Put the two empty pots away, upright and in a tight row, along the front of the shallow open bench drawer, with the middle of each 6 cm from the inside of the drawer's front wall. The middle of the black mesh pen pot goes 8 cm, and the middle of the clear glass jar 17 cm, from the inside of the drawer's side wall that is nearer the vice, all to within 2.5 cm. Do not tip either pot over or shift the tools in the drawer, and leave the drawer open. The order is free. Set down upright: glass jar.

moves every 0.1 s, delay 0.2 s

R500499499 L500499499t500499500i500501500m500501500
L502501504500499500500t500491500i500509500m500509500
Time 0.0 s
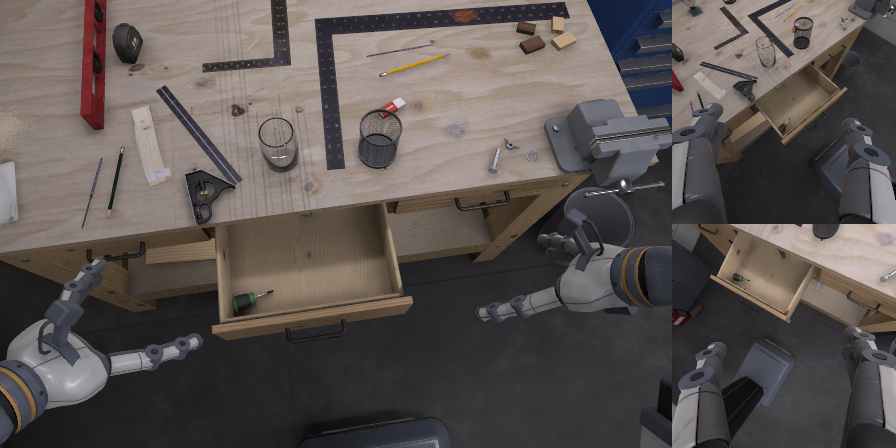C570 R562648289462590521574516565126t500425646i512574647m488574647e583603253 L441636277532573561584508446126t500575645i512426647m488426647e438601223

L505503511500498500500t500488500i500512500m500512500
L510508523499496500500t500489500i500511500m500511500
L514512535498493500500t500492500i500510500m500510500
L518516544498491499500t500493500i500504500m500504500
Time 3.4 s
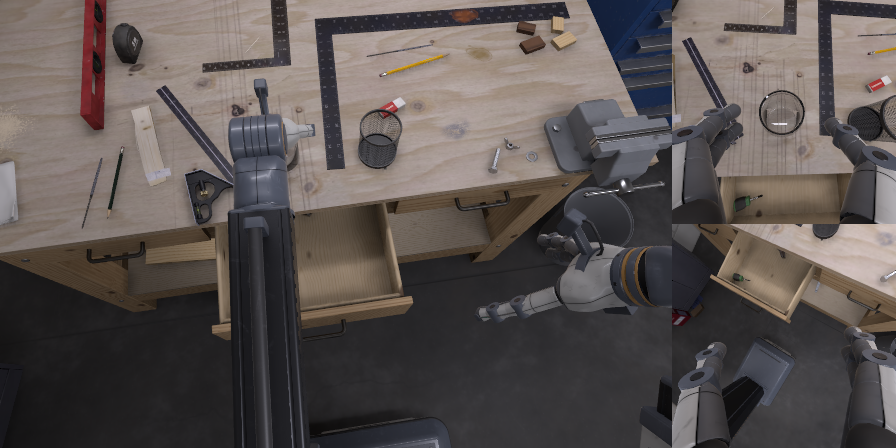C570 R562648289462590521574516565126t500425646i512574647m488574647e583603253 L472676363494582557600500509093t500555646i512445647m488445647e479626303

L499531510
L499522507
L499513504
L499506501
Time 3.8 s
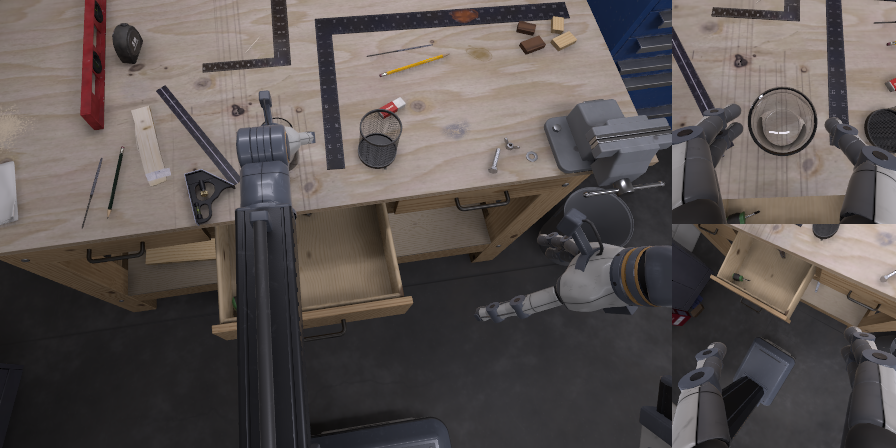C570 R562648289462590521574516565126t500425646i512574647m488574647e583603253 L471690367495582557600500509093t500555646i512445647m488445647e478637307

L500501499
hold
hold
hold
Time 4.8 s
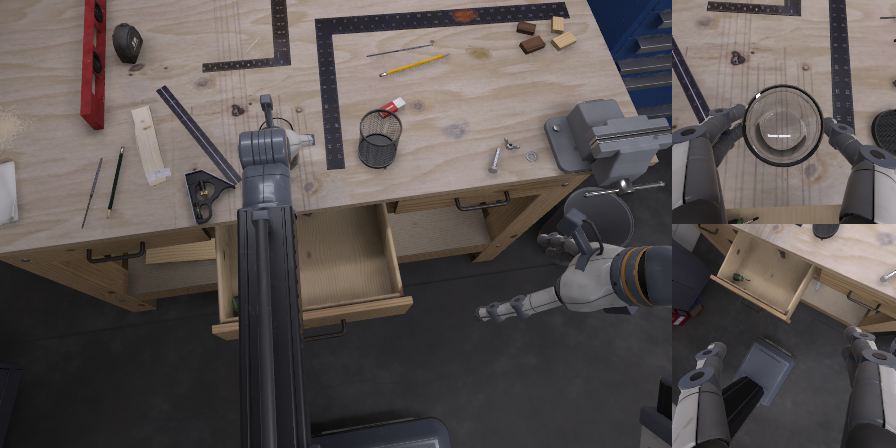C570 R562648289462590521574516565126t500425646i512574647m488574647e583603253 L471692368494582557600500509077t500547646i512453647m488453647e478641308

Lt500500501i500505500m500499500
Lt500499500i500502499m500502499
Lt500487499i500508499m500509499
Lt500477496i500516497m500519497
Lt500475496i500519497m500520497
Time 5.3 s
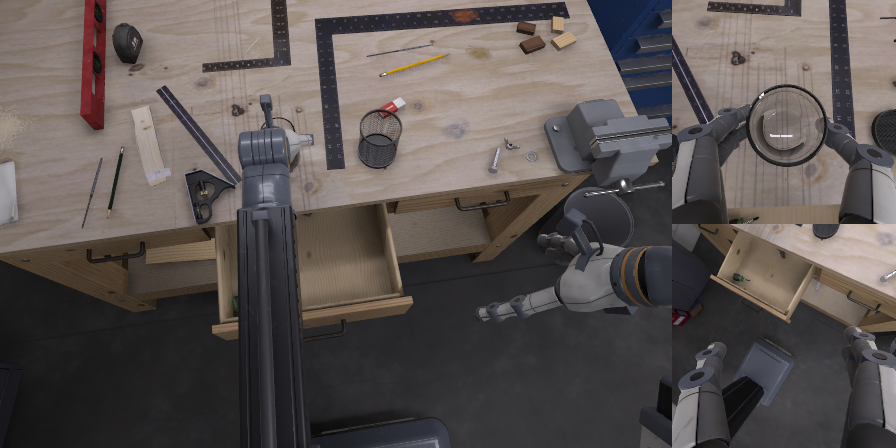C570 R562648289462590521574516565126t500425646i512574647m488574647e583603253 L471692368495582557600500509069t500546646i512460647m488458647e478641308

L500494499t500472495i500523496m500524496
L500486499i500523496
L500477496m500524496
L502472491
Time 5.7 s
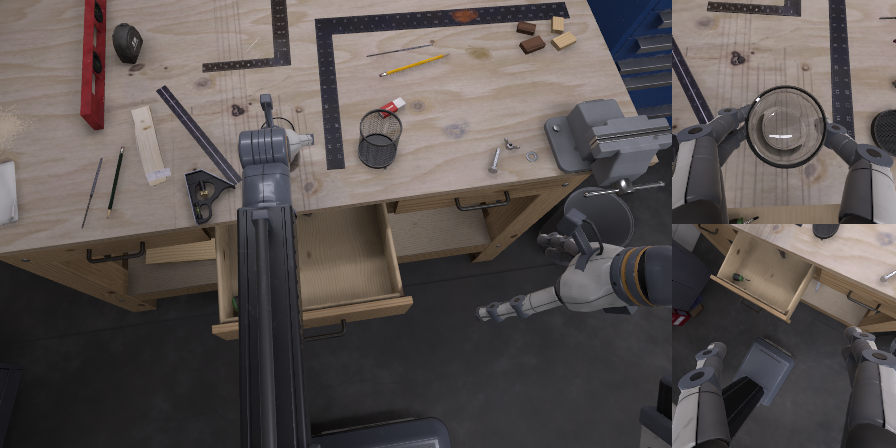C570 R562648289462590521574516565126t500425646i512574647m488574647e583603253 L471691368495582557600500509065t500543645i512462647m488460647e478641308

L503472488
L503478488
L502487492
L501494496
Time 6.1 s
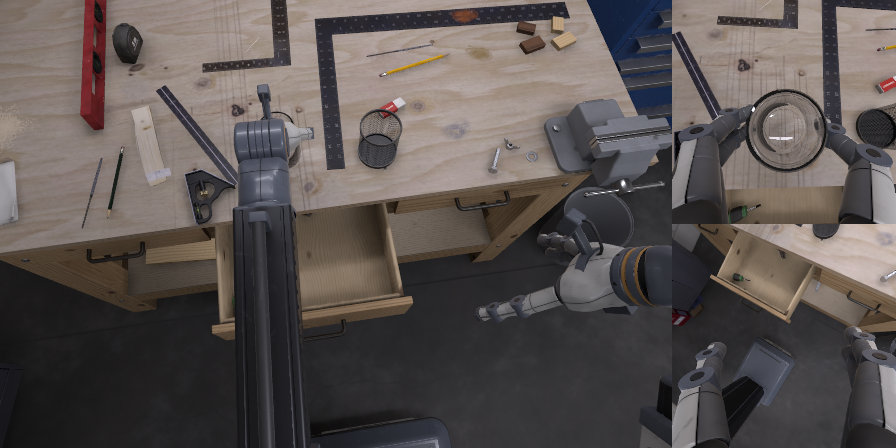C570 R562648289462590521574516565126t500425646i512574647m488574647e583603253 L472682365494582557600500509064t500543646i512463647m488460647e478633306

hold
hold
L502499490
L504499479
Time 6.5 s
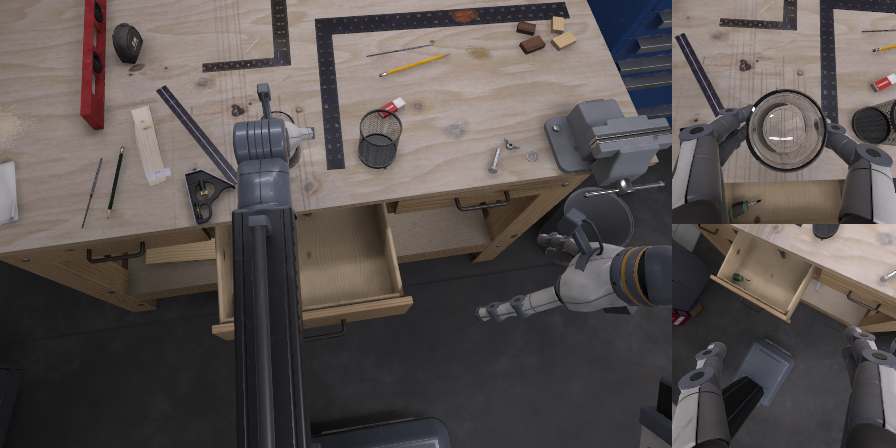C570 R562648289462590521574516565126t500425646i512574647m488574647e583603253 L472680364494582557600500509064t500543646i512463647m488460647e479630304

L507501464
L509502454
L511504446500501500500
L511506445
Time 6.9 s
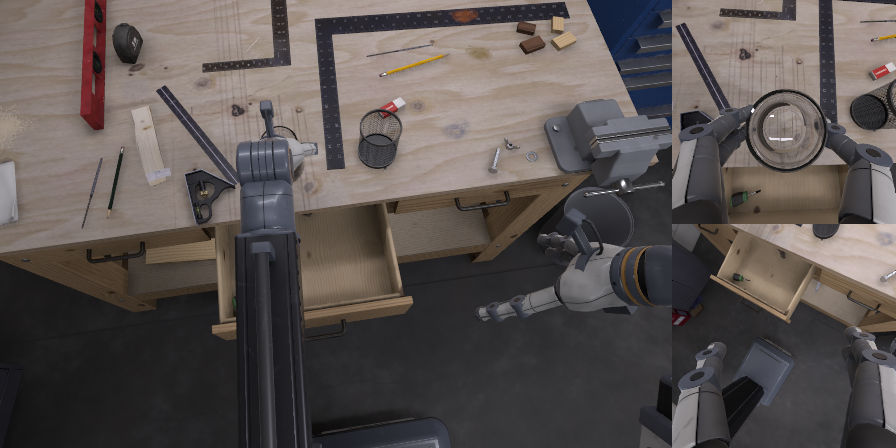C570 R562648289462590521574516565126t500425646i512574647m488574647e583603253 L474681354494582557600500509064t500543646i512463647m488460647e480631297

L511512446500501500500
L510519449500501500500
L510530454
L509538462500501500500
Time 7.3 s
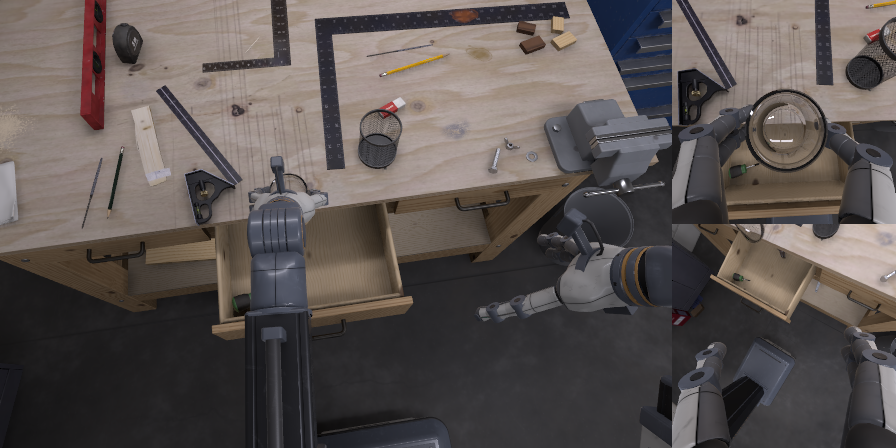C570 R562648289462590521574516565126t500425646i512574647m488574647e583603253 L479685332495582558600500508064t500543646i512463647m488460647e484634275

L507546473499501500500
L505551481
L504554487
L503554489500501499500
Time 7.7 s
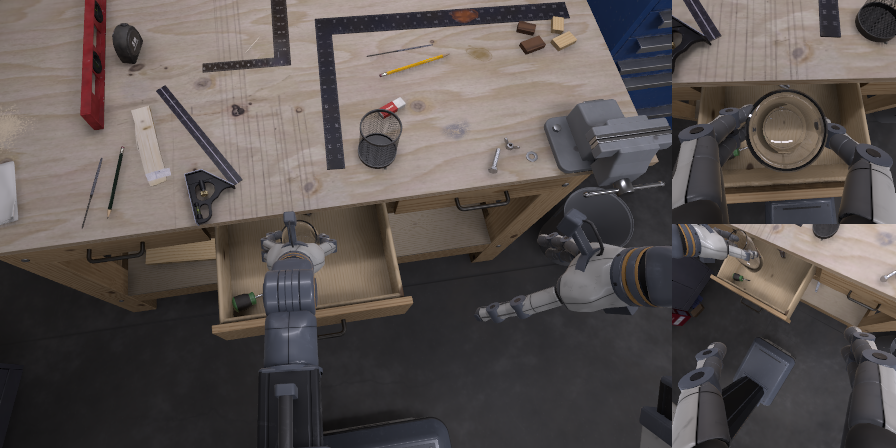C570 R562648289462590521574516565126t500425646i512574647m488574647e583603253 L482702319496582557600500507064t500543646i512463647m488460647e487646259

L503551491
L502547492500500500500
L502536494
L501525495
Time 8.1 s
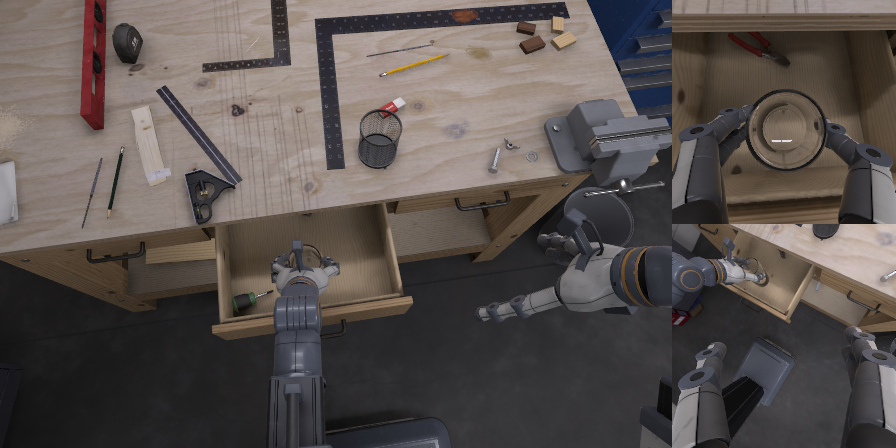C570 R562648289462590521574516565126t500425646i512574647m488574647e583603253 L484724315497582557600500506064t500543646i512463647m488460647e487664256

L501515497
L501509498
hold
L500501498
